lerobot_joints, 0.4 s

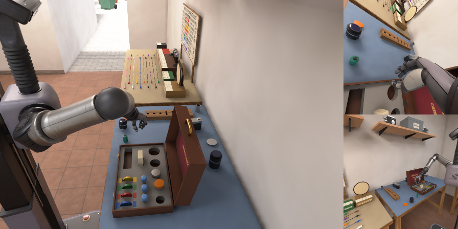R joints 123 26 50 124 57 39 -97, 432 39 154, 0 0 -100, 84 55 0, 16, tips 13 25 105, 20 54 106, 5 54 105, -8 34 55. Torso joints 833. Base. Camera 260 -795 803, 31 77 -56, 93 -35 4
{"j1.pos": 122.7, "j2.pos": 26.4, "j3.pos": 49.7, "j4.pos": 124.2, "j5.pos": 57.3, "j6.pos": 39.1, "j7.pos": -97.3, "grip.pos": 20, "thumb_x.pos": 12.5, "thumb_y.pos": 24.7, "thumb_z.pos": 104.8, "index_x.pos": 20.1, "index_y.pos": 53.8, "index_z.pos": 105.9, "middle_x.pos": 5.2, "middle_y.pos": 53.7, "middle_z.pos": 105.2, "ring_x.pos": -8.2, "ring_y.pos": 34.1, "ring_z.pos": 55.5, "t1.pos": 833.5, "forward.pos": 0.0, "left.pos": 0.0, "turn_left.pos": 0.0}

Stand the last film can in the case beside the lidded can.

{"j1.pos": 120.9, "j2.pos": 20.6, "j3.pos": 52.5, "j4.pos": 120.3, "j5.pos": 59.1, "j6.pos": 41.0, "j7.pos": -94.7, "grip.pos": 21, "thumb_x.pos": 12.6, "thumb_y.pos": 24.5, "thumb_z.pos": 104.8, "index_x.pos": 20.1, "index_y.pos": 53.8, "index_z.pos": 105.9, "middle_x.pos": 5.1, "middle_y.pos": 54.6, "middle_z.pos": 105.2, "ring_x.pos": -8.2, "ring_y.pos": 34.1, "ring_z.pos": 55.6, "t1.pos": 833.0, "forward.pos": 0.0, "left.pos": 0.2, "turn_left.pos": 0.0}
